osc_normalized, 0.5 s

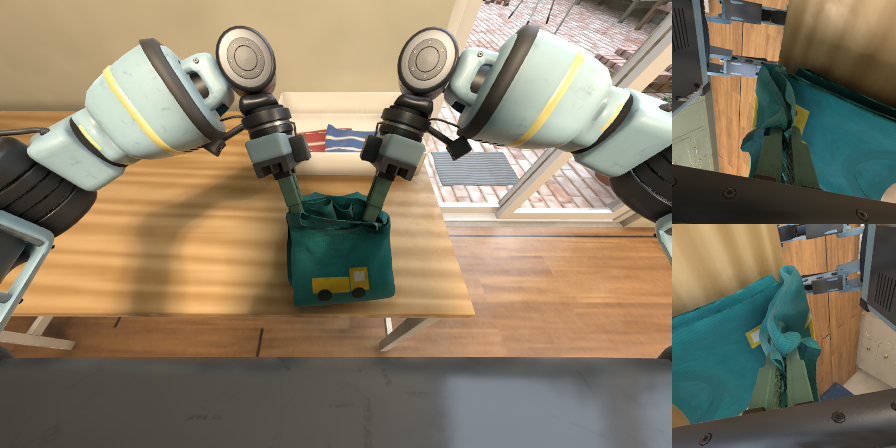R 433 -56 948, -52 29 -81, -84 1 54, 7. L 435 62 948, -53 -26 -81, 84 -2 -55, 6. Base. Head 0 55. Camera 205 0 1241, 57 0 -82, 0 -100 0

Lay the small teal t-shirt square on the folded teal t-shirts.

[0.124, -0.008, -0.112, 0.001, 0.066, -0.016, 0.88, 0.128, -0.007, -0.114, -0.005, 0.067, -0.011, 0.88, 0.000, 0.000, 0.000, 0.000, 0.000]
